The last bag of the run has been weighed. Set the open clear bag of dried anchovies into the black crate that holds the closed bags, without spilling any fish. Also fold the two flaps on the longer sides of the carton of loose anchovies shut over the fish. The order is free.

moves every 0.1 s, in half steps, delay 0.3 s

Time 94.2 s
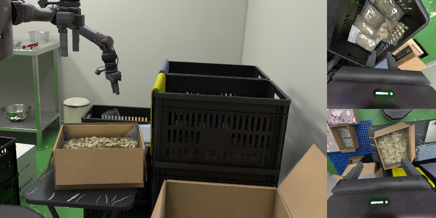C517 R428548550500600500506500600110e356471526 L439637764518598511447500585030e363529747

hold
hold
hold
hold
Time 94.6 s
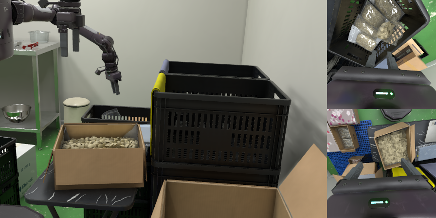C517 R428548550500600500506500600110e356471526 L439637764518598511447500585030e363529747

hold
hold
hold
hold
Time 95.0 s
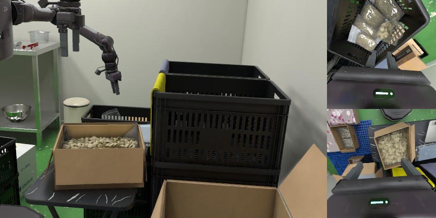C517 R428548550500600500506500600110e356471526 L439637764518598511447500585030e363529747

hold
hold
hold
hold
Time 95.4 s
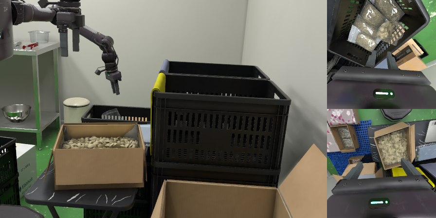C517 R428548550500600500506500600110e356471526 L439637764518598511447500585030e363529747

hold
hold
hold
hold
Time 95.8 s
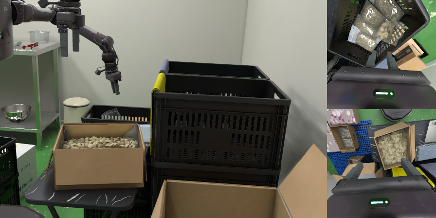C517 R428548550500600500506500600110e356471526 L439637764518598511447500585030e363529747

hold
hold
hold
hold
